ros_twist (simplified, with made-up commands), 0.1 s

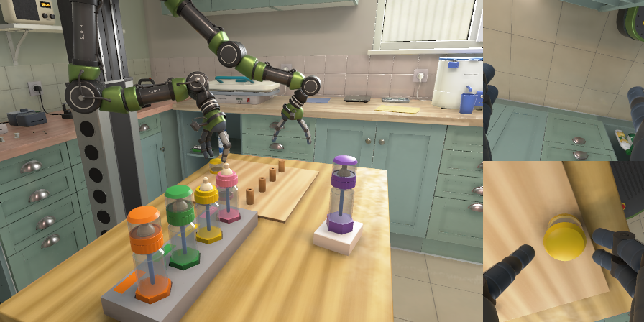R 391 -135 926, 0 0 -100, -88 48 0, 57, tips 0 -38 145, 12 36 147, -12 37 146. L 601 221 896, 0 0 -100, -100 0 0, 126, tips 0 75 145, 12 -74 147, -12 -74 147. Base. Camera 748 -1087 1262, -26 91 -33, 96 26 -2

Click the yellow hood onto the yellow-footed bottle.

right_twist: {linear: {x: 0.001, y: 0.007, z: -0.042}, angular: {x: -0.01, y: 0.02, z: 0.01}}
right_gripper: {position: 0.058}
right_thumb: {thumb_x: 0.000, thumb_y: 0.000, thumb_z: 0.000}
right_index: {index_x: 0.000, index_y: 0.000, index_z: 0.000}
right_middle: {middle_x: 0.000, middle_y: 0.000, middle_z: 0.000}
left_twist: {linear: {x: 0.000, y: 0.000, z: 0.000}, angular: {x: 0.00, y: 0.00, z: 0.00}}
left_gripper: {position: 0.126}
left_thumb: {thumb_x: 0.000, thumb_y: 0.000, thumb_z: 0.000}
left_index: {index_x: 0.000, index_y: 0.000, index_z: 0.000}
left_middle: {middle_x: 0.000, middle_y: 0.000, middle_z: 0.000}
cmd_vel: {linear: {x: 0.000, y: 0.000}, angular: {z: 0.00}}
